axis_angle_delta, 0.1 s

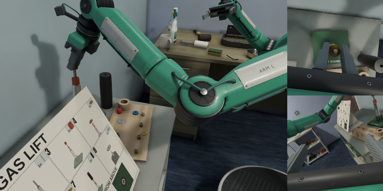R 519 -52 348, -17 98 -7, 94 14 -31, 110. L 703 604 250, 44 17 -88, 35 -94 0, 22. Camera 99 1016 549, 53 -69 -50, -78 -63 4

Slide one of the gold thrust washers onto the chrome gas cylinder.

right rotation: 0.74 -0.67 -0.01 0.1
left position: 0.0 0.0 -0.3; gripper: 1.8
